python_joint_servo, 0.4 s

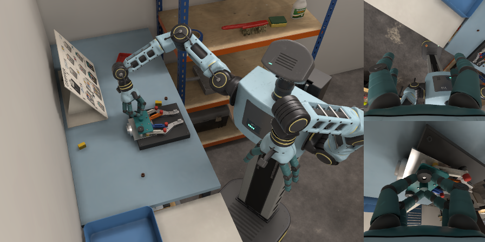R joints 47 111 -73 89 -51 78 -28, 277 -545 95, 1 42 -91, -100 3 0, 22, tips 19 -19 131, 19 19 131, -19 6 127, -19 -6 127. L joints 162 15 -136 59 -26 115 -60, 411 167 533, 0 0 -100, 0 -100 0, 112, tips 19 66 131, 19 -66 131, -19 -66 131, -19 66 131. Torso joints 714. Base. Camera 996 350 1375, -49 -43 -76, -67 74 2
right.servo_j([0.825, 1.938, -1.273, 1.559, -0.890, 1.355, -0.495])
right.gripper.move(0.022)
right.move_thumb(0.019, -0.019, 0.131)
right.move_index(0.019, 0.019, 0.131)
right.move_middle(-0.019, 0.006, 0.127)
right.move_ring(-0.019, -0.006, 0.127)
left.servo_j([2.822, 0.265, -2.366, 1.035, -0.453, 2.009, -1.052])
left.gripper.move(0.112)
left.move_thumb(0.019, 0.066, 0.131)
left.move_index(0.019, -0.066, 0.131)
left.move_middle(-0.019, -0.066, 0.131)
left.move_ring(-0.019, 0.066, 0.131)
torso.move(0.714)
base.move(0.000, 0.000, 0.000)

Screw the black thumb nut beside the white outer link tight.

right.servo_j([0.753, 2.210, -1.385, 1.877, -0.730, 0.746, 0.366])
right.gripper.move(0.009)
right.move_thumb(0.018, -0.017, 0.130)
right.move_index(0.019, 0.015, 0.130)
right.move_middle(-0.019, 0.005, 0.127)
left.servo_j([2.818, 0.261, -2.365, 1.027, -0.453, 2.011, -1.053])
